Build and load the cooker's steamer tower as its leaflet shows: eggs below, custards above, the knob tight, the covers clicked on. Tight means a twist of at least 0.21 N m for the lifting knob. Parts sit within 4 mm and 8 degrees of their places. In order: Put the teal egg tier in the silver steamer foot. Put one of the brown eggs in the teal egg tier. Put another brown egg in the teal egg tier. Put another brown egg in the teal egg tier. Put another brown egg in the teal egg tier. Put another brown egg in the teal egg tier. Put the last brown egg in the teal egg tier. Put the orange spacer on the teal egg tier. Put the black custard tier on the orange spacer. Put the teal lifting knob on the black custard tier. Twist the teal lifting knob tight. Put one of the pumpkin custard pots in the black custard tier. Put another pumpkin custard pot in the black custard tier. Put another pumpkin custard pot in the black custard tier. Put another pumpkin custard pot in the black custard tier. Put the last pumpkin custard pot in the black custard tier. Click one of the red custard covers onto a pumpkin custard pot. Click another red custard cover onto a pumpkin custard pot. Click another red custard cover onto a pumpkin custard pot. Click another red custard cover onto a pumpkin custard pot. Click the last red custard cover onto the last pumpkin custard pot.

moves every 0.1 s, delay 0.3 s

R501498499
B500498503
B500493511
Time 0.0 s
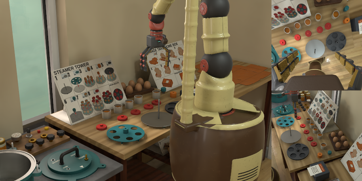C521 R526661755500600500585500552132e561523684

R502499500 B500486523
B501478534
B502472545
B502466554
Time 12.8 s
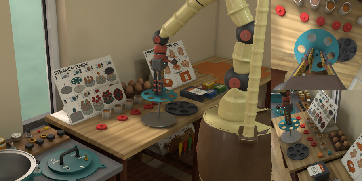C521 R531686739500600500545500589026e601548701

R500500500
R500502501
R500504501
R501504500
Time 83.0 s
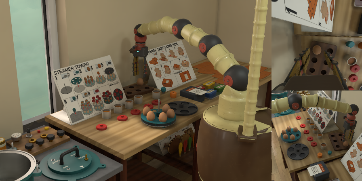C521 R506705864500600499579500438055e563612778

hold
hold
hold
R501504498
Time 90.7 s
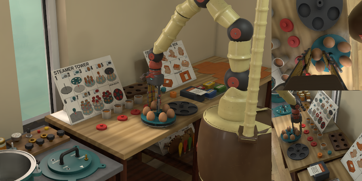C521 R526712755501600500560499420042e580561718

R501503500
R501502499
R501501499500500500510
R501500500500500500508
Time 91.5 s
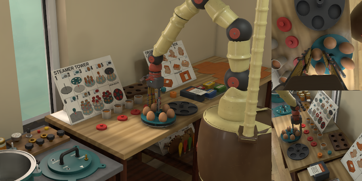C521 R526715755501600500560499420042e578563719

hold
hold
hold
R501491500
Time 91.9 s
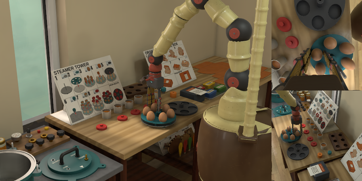C521 R526716755501600500560499420050e578563719

R501482501
R503472504
R506467509
R511469522
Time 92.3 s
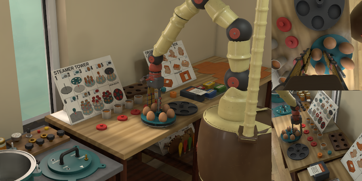C521 R526715755501600500560499420050e579562719

R517475535
R521484544
R523490549
R524496550
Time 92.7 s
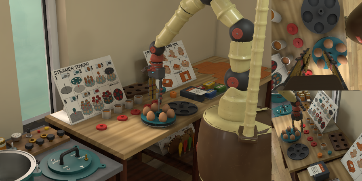C521 R528702759500600500560500420050e586557716

R524499550
R524502550
R524504549
R525507549
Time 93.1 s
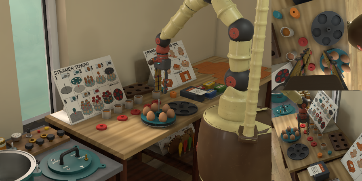C521 R538698783500600499560499420050e590558726

R524510548
R523513547
R522516544
R518519536
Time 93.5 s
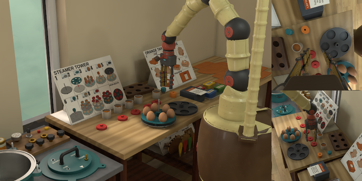C521 R548700804500600498560499420050e590564740

R513521525
R507519513
R503515504
R501507500
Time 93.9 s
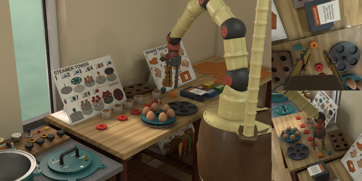C521 R555707821500600498560498420050e591570750

hold
R501499499
R501499499
R501500499
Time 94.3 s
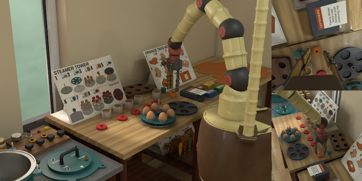C521 R557714825500600499560499420050e590574754

R501503499
R501508499
R500511499
R500513499
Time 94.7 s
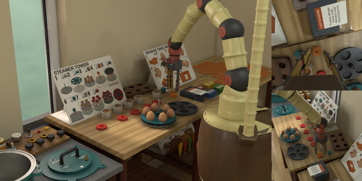C521 R557714825500600499560499420050e590574754

R501511498
R501508498
hold
hold
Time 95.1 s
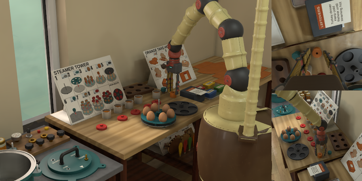C521 R557719825501600499560499420050e589577757

R501498499500500500483
hold
hold
hold
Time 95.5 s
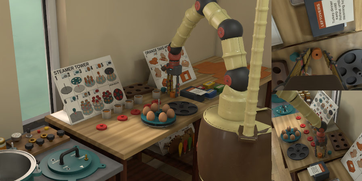C521 R557721825500600499560499420050e588578757

hold
hold
hold
hold
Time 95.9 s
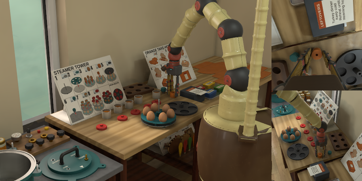C521 R557722825501600499560499420039e588578758

R500498499501500500493
R500498499501500500504
hold
hold
hold
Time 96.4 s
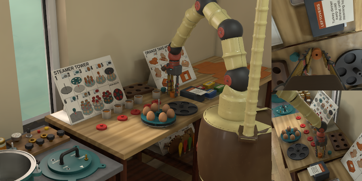C521 R557722825501600500560499420038e588578758

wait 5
R501498498
hold
hold
hold
R501491499
R500482498
R499473492
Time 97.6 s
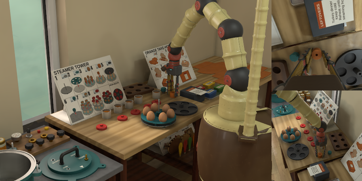C521 R557721825501600500560500420038e588578757

R496468484500498500500
R492467472499493500500
R488470460499490500500
R486474454499488500500
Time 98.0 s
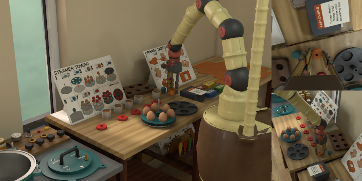C521 R556714823500600500560500420038e590572751

R485476452499488500500
R485479452499488500500
R485480451499488500500
R485482450499487500500
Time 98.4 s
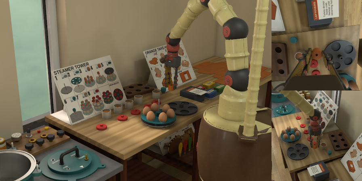C521 R552703808501600500570500428038e591564740

R484482450499487500500
R484483449498488500500
R485484449498488501500
R485486449499488501500
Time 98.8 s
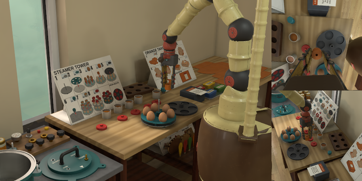C521 R545695788501600501582500442038e594556724

R484487449499488500500
R484488449499488500500
R484491451499488500500
R487495457498490500500
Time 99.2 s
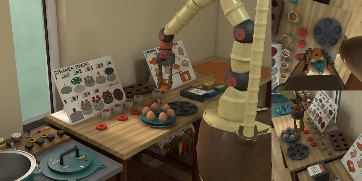C521 R539688766500600501591500458038e598552711

R489499466498493501500
R494505478
R498508489
R499506497
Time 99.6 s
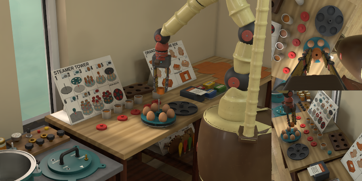C521 R533685745501600501597499474038e601549702

R500502500
hold
hold
hold
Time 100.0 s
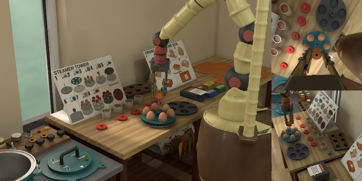C521 R531688739500600500597500477038e600550701

hold
hold
R501499501
hold
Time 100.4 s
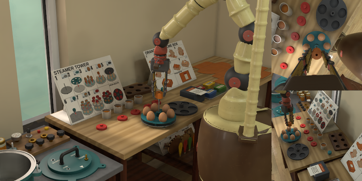C521 R531688739500600500597500477038e600550701

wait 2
R501499500
R501502500
R501504500
R501504500
R501503500500500501500
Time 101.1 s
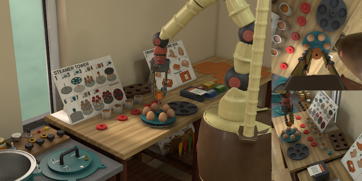C521 R531688739500600500597500477038e600550702

R503503500501500504500
R504503500502500505500
R503503499501500504500
R502504499
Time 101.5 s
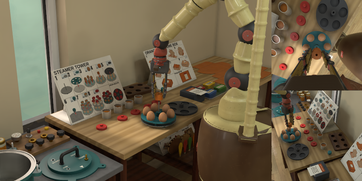C521 R531690739500600500597500477038e599551702

R501505500
R501505500500500499500
R500504500499500497500
R499502501499500495500
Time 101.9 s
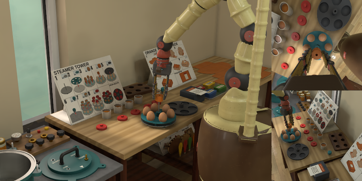C521 R531693739494600501597506476038e601551702

R499501501499500496500
hold
hold
hold
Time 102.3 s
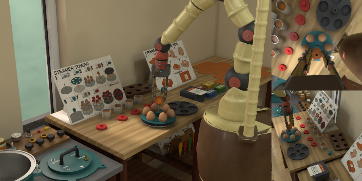C521 R531695739499600500597501476038e597552703

R501504500
R501511499
R501517499
R501520500
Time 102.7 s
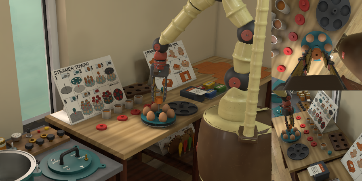C521 R531695739500600500597500476038e596552704

R501520500
R501517500
R501511500
R501506500500500500510
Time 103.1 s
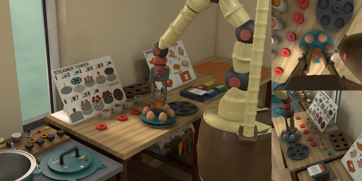C521 R531702739500600500597500476038e591554706

R501502500500500500508
hold
hold
hold
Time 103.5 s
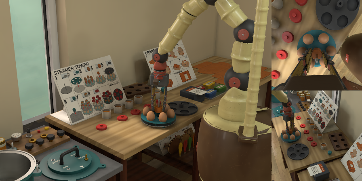C521 R531708739500600500597500476038e588557709

hold
hold
hold
R501491500
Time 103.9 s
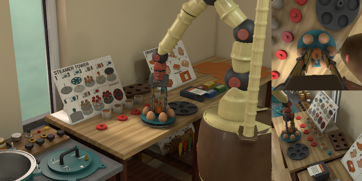C521 R531709739500600500597500476046e587557709

R501483502
R498479511
R496481522500500500491
R501487536
R510493547
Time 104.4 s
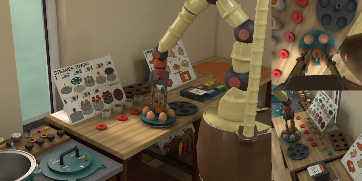C521 R531704740500600500597500476046e590555707

R521498549
R529501547
R537506542
R541508537
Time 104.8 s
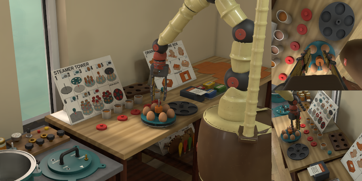C521 R532700757500600499597500476046e590555712

R544511529
R545513521
R541515510
R534515502
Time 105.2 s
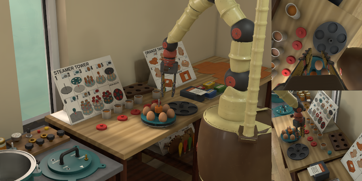C521 R547703775499600498597500476037e593556720

R523514497
R513511495
R506506496
hold
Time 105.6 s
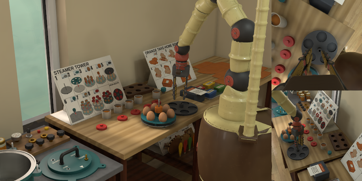C521 R564710779499600499597501476037e598558725

hold
hold
hold
R500498498
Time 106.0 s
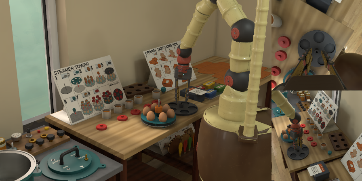C521 R565712778500600499597500476037e598559726

hold
R500498498
R501498498
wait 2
R500504499
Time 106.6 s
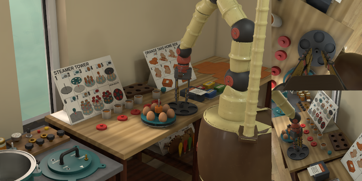C521 R565712778500600500597500476037e598559726

R500510499
R500513499
R501513499
R501511499
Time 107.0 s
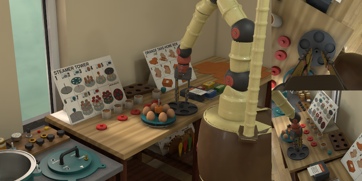C521 R565713778500600500597500476037e598559726

R501508499
R501504499
hold
hold
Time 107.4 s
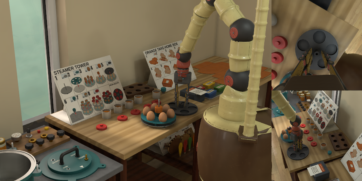C521 R565719778500600499597500476037e595562730

R501498498500500500475
hold
hold
hold
hold
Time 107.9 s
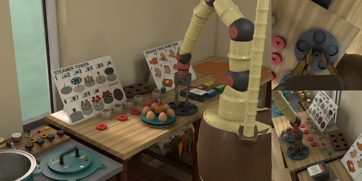C521 R565720778500600499597500476037e595563731

hold
hold
hold
hold
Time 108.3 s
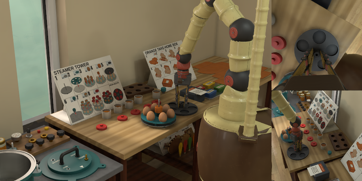C521 R565720778500600499597500476023e595563731

hold
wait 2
R500492499
R500483499
R500470499
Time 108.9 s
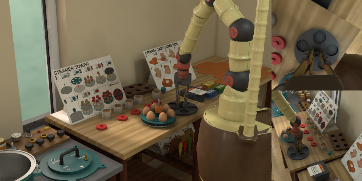C521 R565720778500600499597500477022e595563731

R500460497
R495453494
R490451488
R483453481
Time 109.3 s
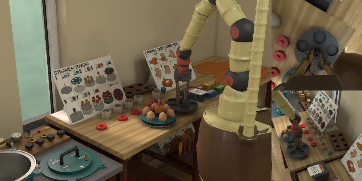C521 R565712778500600500597500476022e597560727

R477459474
R472467469
R469473465
R467479463
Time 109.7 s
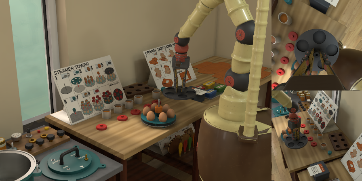C521 R559693772500600500597500476022e604552713

R466485462
R466491461499499501500
R467495463
R472502468
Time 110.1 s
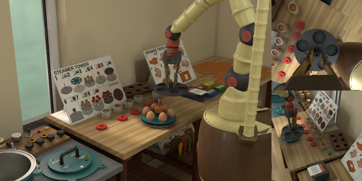C521 R544682754501600500597499476022e607548702

R479508475
R488511485
R495510494
R499505499
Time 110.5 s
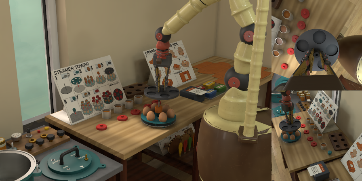C521 R533683742501600500597499477022e604548700

hold
R501498500
hold
hold
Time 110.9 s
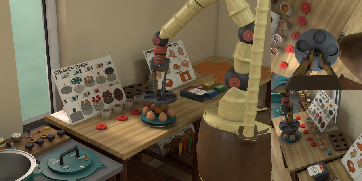C521 R531687739500600500597500477022e601550701

hold
R501498501
hold
R501498501
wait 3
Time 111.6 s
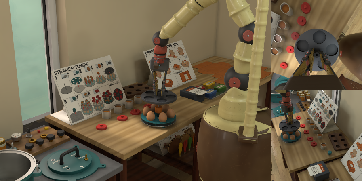C521 R531687739500600500597500477022e601550701

R501499499
R501501499
R502503499
R502503500
R502503500500500501500
R503503500501500503500
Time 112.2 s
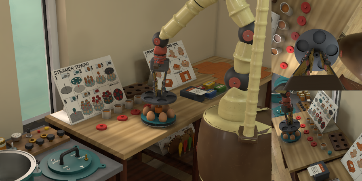C521 R531688739500600500597500477022e600550702

R504502499502500505500
R503502499501500504500
R502502499500500502500
R502504500
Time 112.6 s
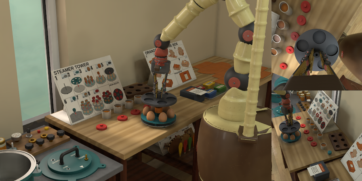C521 R531691739498600500597503477022e600550702

R501505500
R500504500499500497500
R499502500499500494500
R499501500499500495500
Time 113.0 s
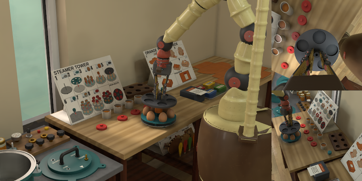C521 R531692739494600501597506477022e602550701

hold
hold
hold
hold
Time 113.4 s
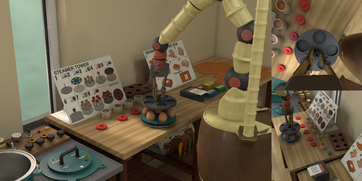C521 R531694739501600500597499477022e596551703

R501503500
R501508500
R501510500
R501508500
